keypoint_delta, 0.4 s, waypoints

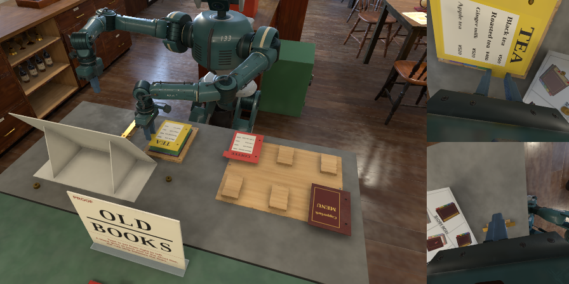R -483 647 1040, 0 100 1, 29 -1 96, 0. L -254 773 900, 0 100 0, -28 0 -96, 29. Base. Camera 820, 0 67 74, 100 -1 0

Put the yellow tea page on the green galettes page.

R500500500501501500501501500 L501506500506500528490500472 B500500500
